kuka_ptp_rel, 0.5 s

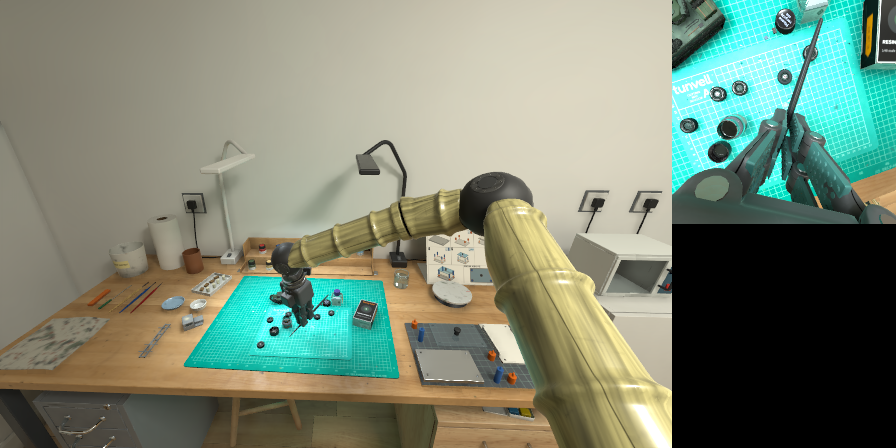R joints 115 19 55 95 -78 -68 116, 792 -24 73, 14 -16 -98, -74 -68 0, 7. Torso joints 520. Base. Camera 142 -15 646, 91 -15 -38, -16 -99 0

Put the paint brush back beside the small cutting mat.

PTP_REL {A1 -0.53, A2 4.74, A3 -0.59, A4 2.19, A5 8.40, A6 3.65, A7 26.50}
GRIP(0.0)
SET_torso({t1 0.9})
